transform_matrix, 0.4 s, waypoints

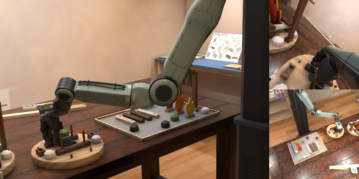R 601 349 965, 3 -2 -100, 99 -11 3, 31, tips 19 31 148, 31 81 150, 8 81 150, -14 46 74. Base. Camera -618 1059 1504, 70 -67 -25, -70 -71 -5
matrix: 0.115 0.993 0.028 0.601 0.993 -0.115 -0.018 0.349 -0.014 0.029 -0.999 0.965; gripper: 0.031; thumb: 0.019 0.031 0.148; index: 0.031 0.081 0.150; middle: 0.008 0.081 0.150; ring: -0.014 0.046 0.074
base: 0.000 0.000 0.000

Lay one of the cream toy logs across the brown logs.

matrix: 0.191 0.981 0.027 0.601 0.981 -0.191 -0.019 0.338 -0.014 0.030 -0.999 1.010; thumb: 0.020 0.031 0.148; index: 0.031 0.082 0.150; ring: -0.014 0.048 0.079
